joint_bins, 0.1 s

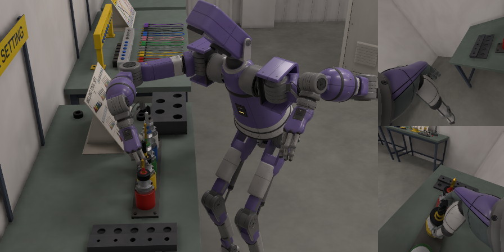R joints 114 39 -84 85 105 -66 1, 539 -76 157, -37 10 -92, 64 74 -18, 54, tips 15 12 124, 24 81 125, 7 81 125, -10 40 65. L joints 103 117 -47 128 98 -73 27, 335 429 322, 0 0 -100, -99 -17 0, 96, tips 15 12 123, 21 -106 124, 4 -106 125, -13 -107 122. Torso joints 386. Base. Camera 1569 1148 1217, -62 -60 -50, -69 73 -1

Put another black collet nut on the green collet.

129 113 130 104 138 105 86 143 128 128 128 128 128 128 128 128 128 128 128 128 128 128 128 128 128 128 128 255 128 128 128 128 128 128 128 128 128 128 128 128 128 128 128 128
